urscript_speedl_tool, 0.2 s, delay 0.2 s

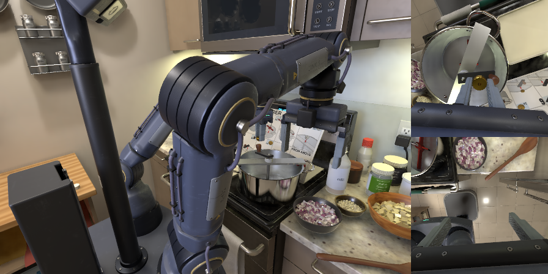R 228 242 464, 0 100 0, 66 0 -76, 110. L 205 350 845, 0 100 1, -23 -1 97, 26. Base. Camera 585, -2 37 93, 100 5 0

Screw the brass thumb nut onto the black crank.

speedl(in_tool([0.000, 0.000, 0.000, 0.00, 0.00, 0.00]), a=5) # right
rq_move(0) # right
speedl(in_tool([-0.022, -0.053, 0.020, -0.01, -0.04, -0.12]), a=5) # left
rq_move(255) # left
set_base([0.000, 0.000, 0.00])
